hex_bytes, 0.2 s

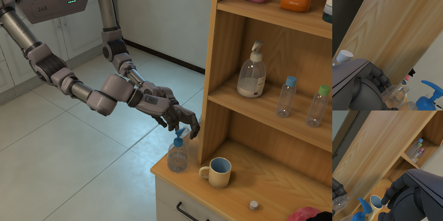R 7 706 809, 36 93 -5, 92 -36 -14, 14, tips 15 32 124, 22 61 126, 5 61 125, -12 62 122, -31 63 109. L 75 832 892, -5 31 -95, -100 6 8, 33, tips 15 -22 125, 22 -69 125, 5 -69 125, -13 -68 122, -32 -65 110. Base. Camera 1837, 0 63 78, 100 0 0

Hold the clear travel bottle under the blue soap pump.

800800800800800800D8580080080080080080080080080080080080080080080083180B8476C76DC7F8D09800800800800800800800800800800800800800800800800800800
